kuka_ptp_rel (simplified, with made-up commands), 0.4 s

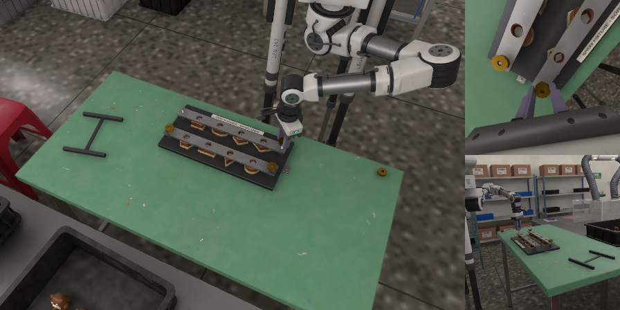R joints -56 107 93 144 -98 -75 -27, 519 -77 85, 0 0 -100, -86 -51 0, 28. Torso joints 614. Base. Camera 1264 -103 1023, -57 -11 -81, -19 98 0

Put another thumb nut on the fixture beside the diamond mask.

PTP_REL {A1 0.35, A2 -0.54, A3 1.41, A4 0.06, A5 1.47, A6 0.40, A7 -0.40}
GRIP(0.0)
